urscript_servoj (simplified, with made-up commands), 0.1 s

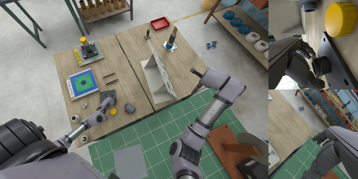R joints 35 -9 87 158 94 -166, 621 -128 317, -13 -4 -99, 94 -33 -11, 96, tips 15 -12 123, 26 105 124, 5 106 125, -16 106 122, -40 102 103. L joints -31 13 81 -116 -18 71, 313 358 49, 41 72 -56, -87 50 0, 69, tips 15 -4 124, 24 -87 125, 5 -89 126, -11 -40 66, -27 -38 59. Torso joints 656. Base. Camera 206 32 924, 30 21 -93, 57 -82 0
right: servoj([0.6049, -0.1570, 1.5249, 2.7577, 1.6344, -2.9020])
right: rq_move(0)
right: set_thumb([0.015, -0.012, 0.123])
right: set_index([0.026, 0.105, 0.124])
right: set_middle([0.005, 0.106, 0.125])
right: set_ring([-0.016, 0.106, 0.122])
right: set_little([-0.040, 0.102, 0.103])
left: servoj([-0.5351, 0.2246, 1.4125, -2.0255, -0.3100, 1.2397])
left: rq_move(72)
left: set_thumb([0.015, -0.004, 0.124])
left: set_index([0.024, -0.087, 0.125])
left: set_middle([0.005, -0.089, 0.126])
left: set_ring([-0.011, -0.040, 0.066])
left: set_little([-0.027, -0.038, 0.059])
set_torso([0.656])
set_base([0.000, 0.000, 0.0000])

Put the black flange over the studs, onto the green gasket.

left: servoj([-0.5180, 0.2327, 1.3803, -2.0686, -0.3098, 1.2941])
left: rq_move(95)
left: set_thumb([0.015, -0.008, 0.124])
left: set_index([0.023, -0.081, 0.125])
left: set_middle([0.005, -0.084, 0.126])
set_base([0.000, 0.000, -0.0003])
